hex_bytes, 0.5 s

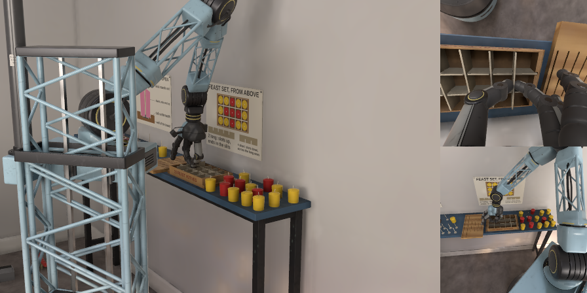R -114 559 2243, -5 99 14, -57 -14 81, 0, tips 0 -11 175, 30 95 176, 0 10 178, -30 95 176. Camera 609, 0 22 98, 100 0 0

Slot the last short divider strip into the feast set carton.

8067EE84B7C7814803FA580078F812800800800800880822800800800
